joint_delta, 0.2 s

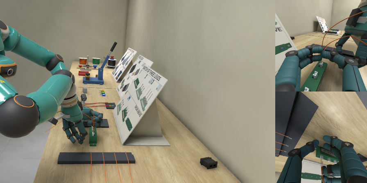R joints 62 47 -56 122 53 -85 -49, 419 -78 31, 23 19 -95, -62 78 0, 10, tips 0 -14 145, 12 13 146, -12 13 146. L joints 65 50 -86 99 69 27 79, 477 -35 75, 38 -92 -3, -92 -38 -2, 0, tips 0 7 129, 12 -5 131, -12 -4 131. Torso joints 451. Base. Camera 421 -1020 435, 21 95 -22, 98 -19 9

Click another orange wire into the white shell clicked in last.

R500500500500500500500501t500501500i500499500m500500500 L500495494488487515508500t500495497i500504498m500504498 B500500500
